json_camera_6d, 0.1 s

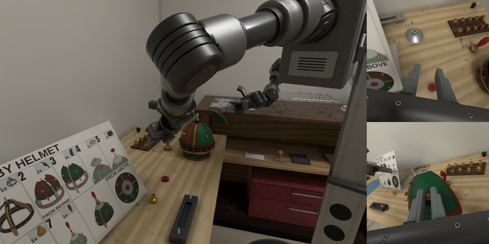R 197 -60 1125, -94 28 -19, -23 -13 96, 12. L -111 72 816, -47 50 73, 75 -21 62, 29. Base. Camera 524, 1 -94 -33
{"right": {"position": [0.197, -0.060, 1.125], "rotation": [-0.242, -0.953, -0.184, -0.229, -0.128, 0.965], "gripper": 0.012}, "left": {"position": [-0.111, 0.072, 0.816], "rotation": [-0.462, -0.842, 0.280, 0.753, -0.206, 0.624], "gripper": 0.029}, "base": [0.000, 0.000, 0.000]}

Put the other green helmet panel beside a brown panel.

{"right": {"position": [0.214, -0.047, 1.100], "rotation": [-0.096, -0.978, -0.183, -0.328, -0.143, 0.934], "gripper": 0.000}, "left": {"position": [-0.112, 0.072, 0.816], "rotation": [-0.462, -0.841, 0.280, 0.753, -0.207, 0.624], "gripper": 0.029}, "base": [0.000, 0.000, 0.000]}
